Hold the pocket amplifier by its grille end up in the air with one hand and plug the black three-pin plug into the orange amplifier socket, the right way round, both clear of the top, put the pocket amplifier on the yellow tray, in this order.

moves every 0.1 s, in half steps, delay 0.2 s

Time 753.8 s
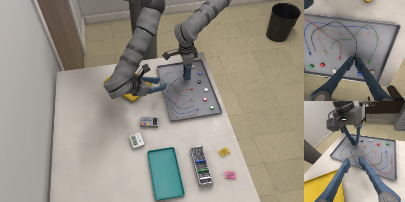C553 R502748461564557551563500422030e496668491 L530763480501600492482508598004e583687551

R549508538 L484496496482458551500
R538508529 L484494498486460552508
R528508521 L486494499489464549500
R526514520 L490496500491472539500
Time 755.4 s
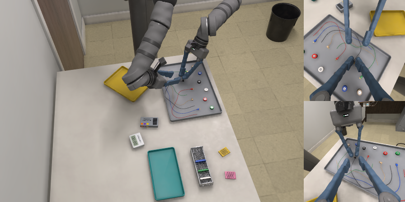C553 R515752471564557551562500421030e504668499 L525761479461587469440502580006e594707570

R418494471500524500500e462486459 L506500499514528456500
R418494471500524500500e458488458 L508498500517530453500
R434494475500520500500 L512498501521532452500
R453496483500514500500 L512498501523534454500
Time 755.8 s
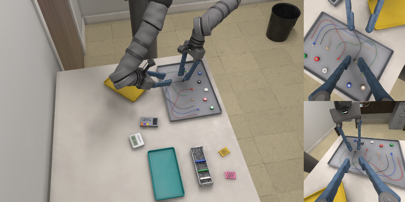C553 R503751467570557542551500414030e497665492 L526761479478595479453509588024e589695558

R473498492 L510496500524534456500
L508496500523530460500
L506496499521524470500
L506498499515516479500
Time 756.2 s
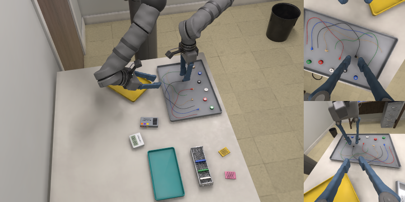C553 R495750464574557536544500410030e494664489 L528761479503600495475506597024e576682546

L504498499
hold
hold
hold
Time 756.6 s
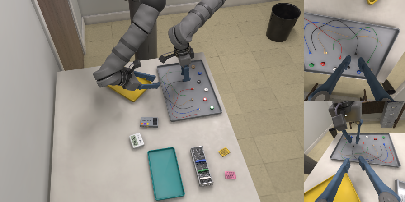C553 R494750464574557536544500410030e494664489 L529761479515599502485500599024e570678542

L500508500500502500490
L500516500500504500500
L500526500500506500500
L500530498500506500500
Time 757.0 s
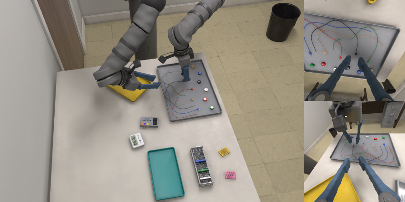C553 R494750464574557536544500410030e494664489 L529762479515599502486500599024e569679542

L500528498
L502524498
L500516500
L500510500
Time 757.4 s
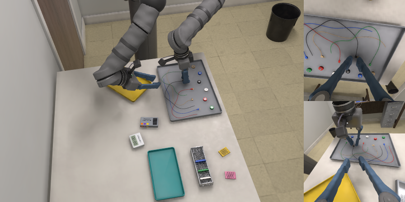C553 R494750464574557536544500410030e494664489 L529767479515599502488500599014e568682542

L500510500
L500508500500500500494
hold
hold
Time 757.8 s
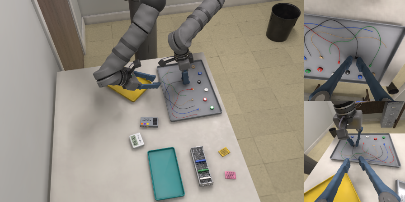C553 R494750464574557536544500410030e494664489 L529767479515599502488500599014e568682542

hold
hold
L502506500498500500497
hold
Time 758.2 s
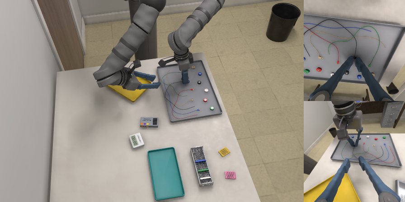C553 R494750464574557536544500410030e494664489 L529767479515599502488500599007e568682542

hold
L502506500500500498500
L502504500
R502500498500500500494 L502500500
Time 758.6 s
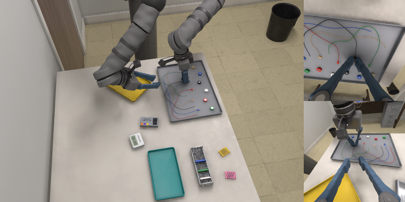C553 R494750464574557536544500410030e494664489 L529767479515599501489500599006e568682542

R512500503 L502492500500500502500
R522500509 L500484500497498505500
R541500520 L498480500492492517500
R555500527 L496482499487486528500
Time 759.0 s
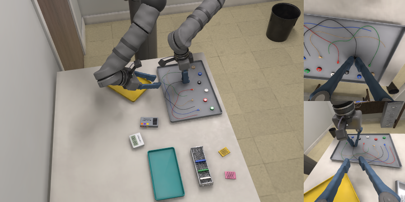C553 R496750464574557536544500410024e495664490 L529766479514599501488500599006e569681542

R567500530 L496488501485480540500e576546552
R570502533 L496490501483478545500
R567504532e542504551 L496492501484478550500
R565510529e528490537 L496492501484478552500
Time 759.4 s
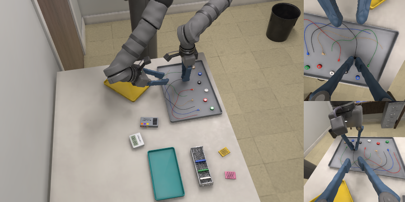C553 R507750469574557536544500410024e503666499 L528764479494600493477505597006e581687550

R558518526e516478520 L496492501486478552500
R550526524e506478510 L496490501488478553500
R543528520e503484505 L498492502492482543500
R535526516500500500476e502490502 L498494502494486534500
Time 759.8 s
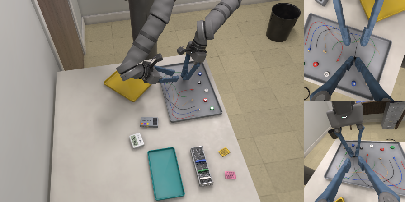C553 R518753474574557536544500410024e507663504 L528762479464592482462504593005e592700564

R526520512e502494502
R516514510e502496502
hold
L500500500500500502500
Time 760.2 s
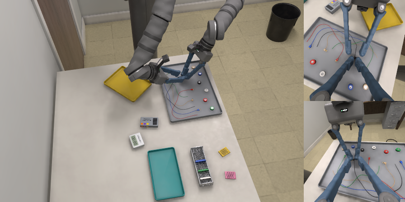C553 R523757477574557536544500410023e507662504 L527761479453585477457500590005e594706569

hold
hold
hold
hold
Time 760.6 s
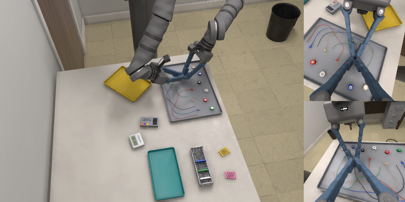C553 R524757477574557536544500410000e508662504 L527761479452585477456500590005e594706570

hold
L500500500500500500514
hold
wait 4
R500500500483488492500
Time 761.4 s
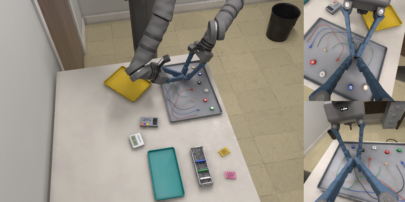C553 R524757477574557536544500410000e508662504 L527761479452585477456500590020e594706570

R500500500454466477500
R500500500430446465500
R500500500417436460500e484476482
R500500498413432458500
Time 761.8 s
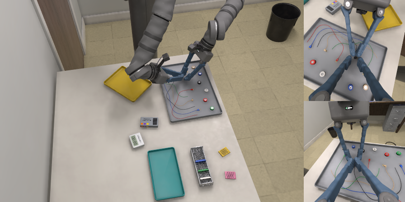C553 R524757477574557536554481418000e507660503 L527761479452585477456500590020e594706570

R500500500413432458500
R500500500430444465500
R500500500457466480500
hold
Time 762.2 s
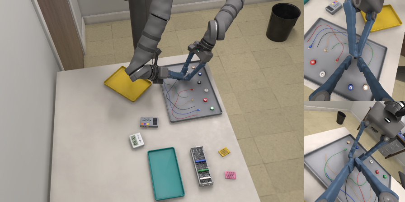C553 R524758477574557536567433468000e504656500 L527761479452585477456500590020e594706570

hold
hold
hold
hold
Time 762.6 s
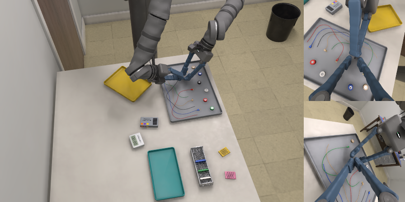C553 R524758477574557536565426484000e503656499 L527761479452585477456500590020e594706570

L498502500509512504500
L496502499521522509500
L497500497528530513500
L496498499528530513500
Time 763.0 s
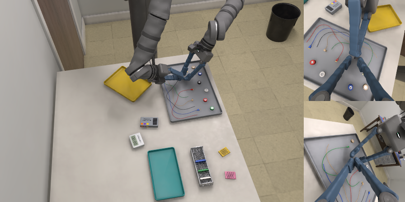C553 R524757477574557536565426484000e503656499 L527761479450585482460496592020e592704566

L496496499518520510500
hold
hold
hold
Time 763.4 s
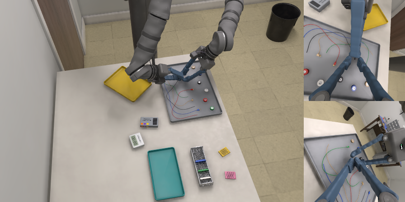C553 R524758477574557536565426483000e504656499 L526761479443582502476480595020e585699558

L500502500500500498480
hold
hold
hold
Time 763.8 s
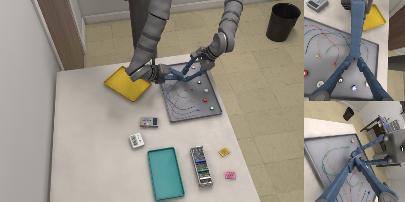C553 R524758477574557536565426483000e503656499 L526761479443582503476480595020e585699557

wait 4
R500500500500500500524
hold
hold
hold
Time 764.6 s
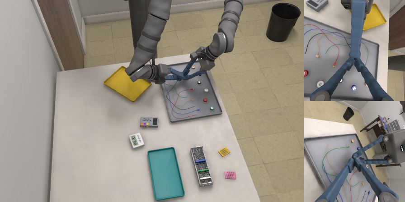C553 R524758477574557536565426483000e503656499 L526761479443582503476480595002e585699557

hold
hold
R496496499
R489492495
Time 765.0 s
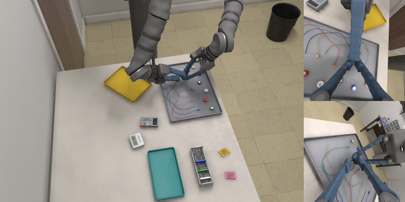C553 R524758477574557536565426483024e503656499 L526761479443582503476480595002e585699557

R478482489
R465474482498500502500
R458470470491494504540 L500494498502498500500
R456474461482486508540e484468490 L502484498504492501500
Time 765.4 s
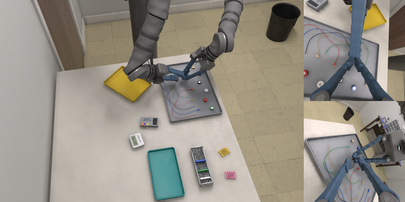C553 R520755475574558535566426484024e502654498 L526761479443582503476480595002e585699557

R461482448468476513540 L503464495506480501500
R464490441457468517540 L506444493510468500500
R468494435452460522540 L507422487516456502500
R467496431451454524526 L507400485523446505500
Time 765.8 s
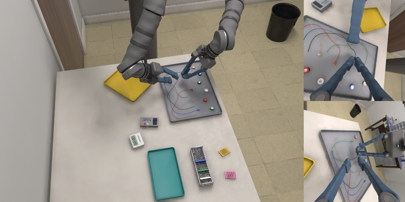C553 R513751467565568533571430505042e501649498 L527756478443582500466476591002e588698559

R467498429453450526500 L510384482527436508500e528472511
R467498429455448527500 L510374482529430509500e526470512
R469498429458448529500 L510370482530426511500
R467496429460446530500 L510368482529426515500
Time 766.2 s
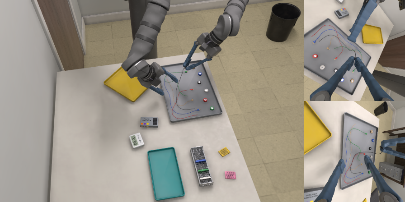C553 R507751454544586527573448545068e504649501 L529736475442581490436463567002e593693561

R467496429464444531500e510510510 L513368480531426517500
R467496429468442532500 L513370480530428521500
R468496427474440533500 L512376482532428524500
R467496429477440536500 L516386485531426526500
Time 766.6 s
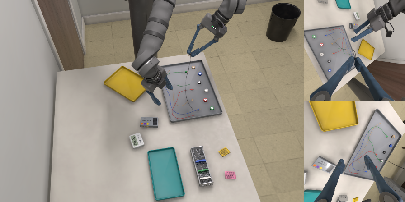C553 R501750441518597518558475578068e506650503 L531712472441578478419446524002e596686561

R467494429481440537500 L521396488530426530500
R469496431485440538500 L524408493532428532500e510496509
R472504436490446535500 L526424496528436531500
R477518450493458529500 L521442497526446529500
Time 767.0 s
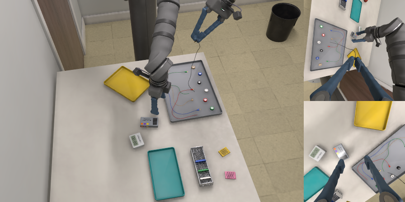C553 R495749428491599508527495596068e505656502 L534692470442573465430433476002e598682563

R483526465496472519500 L517458498519458523500
R492530482497484512500 L513472499514470518500
R495524493 L510482500508480512500
L504492499
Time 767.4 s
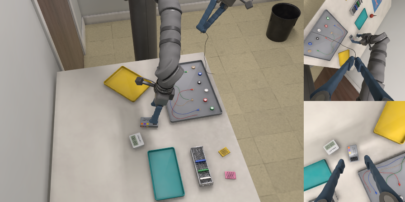C553 R491752421476597502507500600068e504663499 L538684469442569458451429450002e600682564

hold
hold
hold
hold
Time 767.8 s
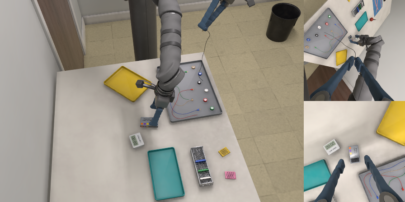C553 R491754421475597502506500600068e504664499 L538683469442569456456428446002e600683564

hold
hold
hold
hold
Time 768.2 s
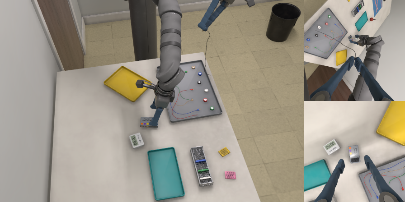C553 R491754421475597501506500600068e504664499 L538683469442569456456428447002e600682564

hold
hold
hold
hold
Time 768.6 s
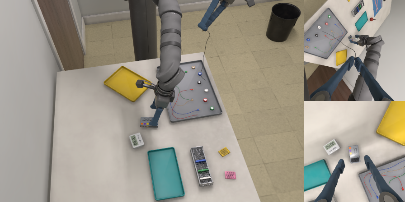C553 R491754421475597501506500600068e504664499 L538683469442569456455428447002e600682564

hold
hold
hold
hold
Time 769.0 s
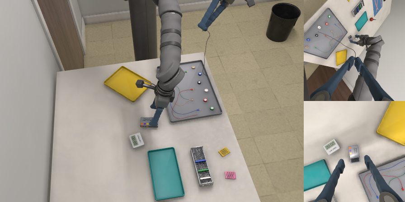C553 R491754421475597501506500600068e504664499 L538683469442569456455428447002e600682564

hold
hold
hold
hold
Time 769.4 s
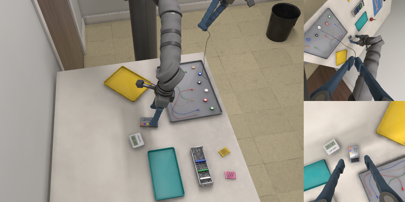C553 R491754421475597501506500600068e504664499 L538683469442569456455428447002e600682564

hold
hold
hold
hold
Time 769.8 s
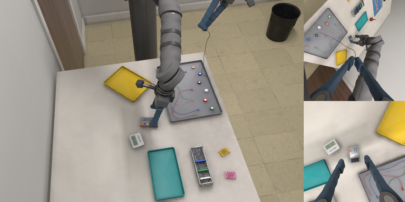C553 R491754421475597501506500600068e504664499 L538683469442569456455428447002e600682564

hold
hold
hold
hold
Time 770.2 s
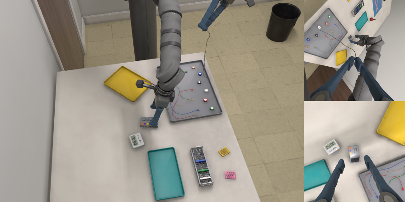C553 R491754421475597501506500600068e504664499 L538683469442569456455428447002e600682564

hold
hold
hold
hold
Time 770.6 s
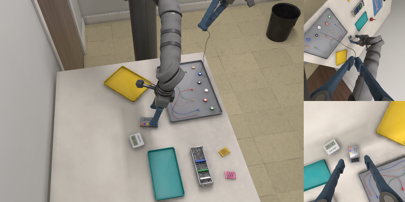C553 R491754421475597501506500600068e504664499 L538683469442569456455428447002e600682564

hold
hold
hold
hold
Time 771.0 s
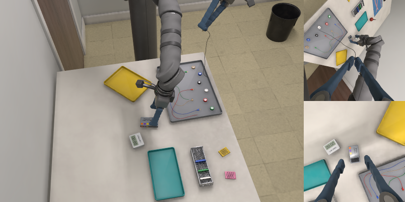C553 R491754421475597501506500600068e504664499 L538683469442569456455428447002e600682564

hold
hold
R502518500
R502536500
R502556500e492528490
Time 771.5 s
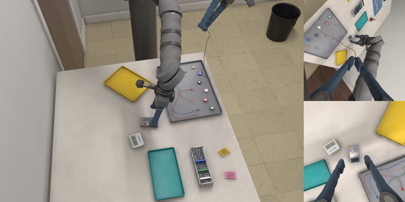C553 R491755421475597501506500600068e504665499 L538683469442569456455428447002e600682564

R502562500
R502552500
R502536500500500498462
hold
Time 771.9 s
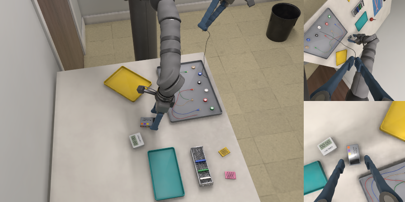C553 R492765421475597502506500600068e502670497 L538683469442569456455428447002e600682564

R500506500
hold
hold
hold
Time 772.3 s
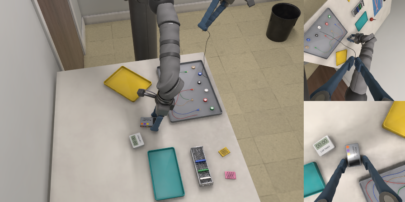C553 R492767421476597502506500600043e502672497 L538683469442569456455428447002e600682564

R500498500
R500488500
R500474500500498500500
R501452504502492498500
R502436509505484495500
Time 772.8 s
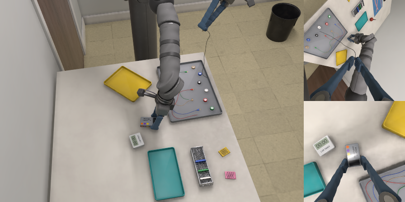C553 R492766421476597502506500600043e502670497 L538683469442569456455428447002e600682564

R506426518513466487500
R508426527519448478500
R511428533523432470500e482396496
R510430537523424464500
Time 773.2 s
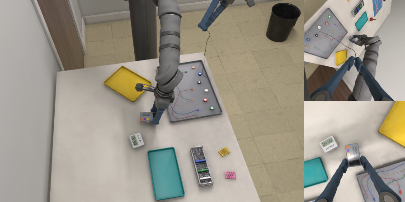C553 R492755423481598503491495600043e504659499 L538683469442569456455428447002e600682564

R513430540519420461500
R513430542516420458500
R515430542512420458500
R513430542508420457500e453420491
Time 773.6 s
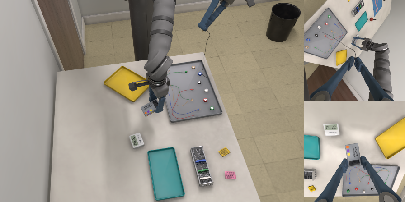C553 R494742430500599511445491583043e498639498 L538683469442568456456428447002e600683564

R513430540504420454500e467442501
R513430540501420453500e473454502
R511430540495422450500e478460505
R511430540491424449500e475460502 L498500500
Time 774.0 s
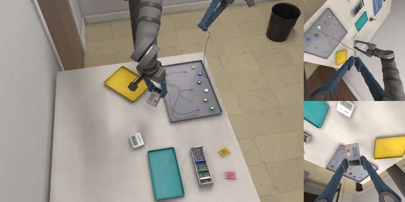C553 R497729437520596519412509546043e492627498 L538683469442568456456428447002e600683564

R512430538487426448500e471460502 L487498495
R512428538484428445500e471462502 L472496487
R511428540480430444500e477468503 L448492476
R511428540477432441500e475468502 L431488468
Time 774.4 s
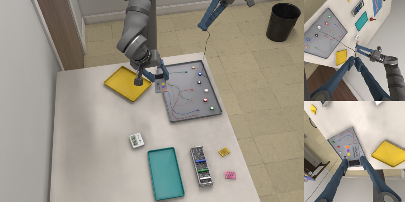C553 R499717445538588527408540500043e487619500 L537682468442568456456428447002e599682563

R512430538474436443500e473468502 L428494463
R514430538474442445500e470468503 L434502464
R519434535477454456500e479470510 L450512466
R523440532483468467500e496476519 L467520472
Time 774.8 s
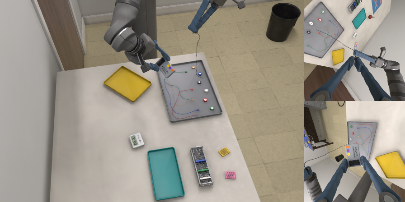C553 R501704452555576533436564459043e483613501 L526681463442569457455428446002e591680555

R525454524490482481500e505484522 L480520479
R520470519e508490518 L489516485
R512484509e504494509
Re502498502 L499506496
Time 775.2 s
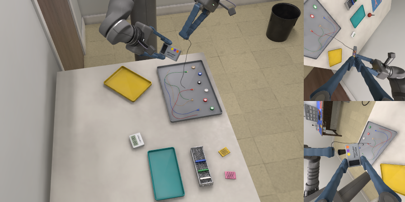C553 R506694457562569537458569441043e483609505 L520684458442569457455428447002e587681552

L500502500
hold
hold
hold
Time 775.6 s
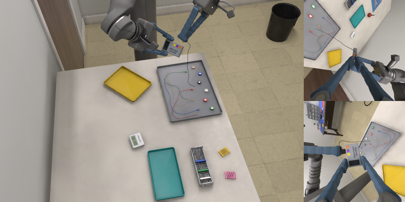C553 R507693458562569537458569441043e484609506 L519685457442569456455428447002e587682552

hold
hold
hold
hold
